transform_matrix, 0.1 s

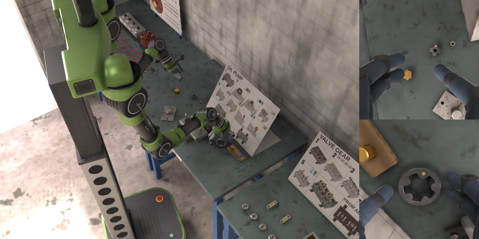R 519 -20 874, 0 0 -100, -98 19 0, 68, tips 0 -43 145, 12 42 147, -12 42 147. L 441 382 1034, 48 14 -87, -2 -99 -17, 38, tips 0 28 146, 12 -27 147, -12 -27 147. Base. Camera 36 -1225 2517, 15 65 -75, 95 -30 -8
right matrix: -0.194 -0.981 0.002 0.519 -0.981 0.194 0.003 -0.020 -0.003 -0.001 -1.000 0.874; gripper: 0.068; thumb: 0.000 -0.043 0.145; index: 0.012 0.042 0.147; middle: -0.012 0.042 0.147
left matrix: 0.877 -0.020 0.479 0.441 -0.098 -0.985 0.139 0.382 0.470 -0.169 -0.867 1.034; gripper: 0.038; thumb: 0.000 0.028 0.146; index: 0.012 -0.027 0.147; middle: -0.012 -0.027 0.147
base: 0.000 0.000 0.000

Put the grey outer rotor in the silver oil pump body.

right matrix: -0.194 -0.981 0.001 0.519 -0.981 0.194 0.002 -0.021 -0.002 -0.001 -1.000 0.871; index: 0.012 0.041 0.147
left matrix: 0.877 -0.020 0.480 0.441 -0.099 -0.985 0.140 0.382 0.470 -0.170 -0.866 1.034
